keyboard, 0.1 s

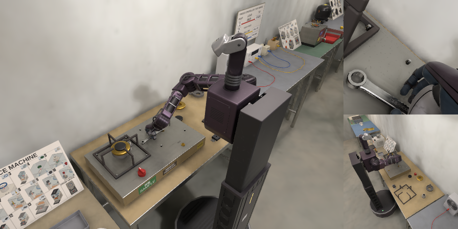R -121 945 1014, 0 100 1, -63 -1 77, 13, tips 14 21 90, 14 57 92, 5 37 62, -9 34 55, -18 33 50. Base. Camera 1030, 0 61 79, 100 0 0

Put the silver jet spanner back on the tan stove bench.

> d5 w1 q2 x13
